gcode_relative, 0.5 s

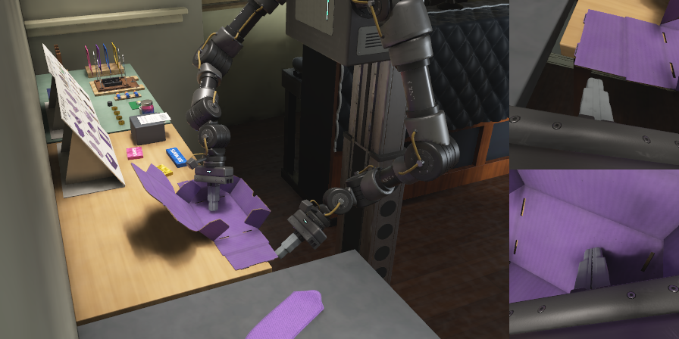R 442 6 798, 18 35 -92, 60 -78 -18, 0. L 336 253 768, 82 4 -57, 3 -100 -2, 0. Base. Camera 832 1291 1650, -33 -81 -48, -92 38 -1

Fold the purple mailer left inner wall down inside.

T1 G91 G1 X0.0 Y0.0 Z0.0 A0.0 B0.0 C0.0 S5.0
T2 G91 G1 X12.0 Y1.7 Z-4.0 A0.0 B-1.5 C1.6 S0.0
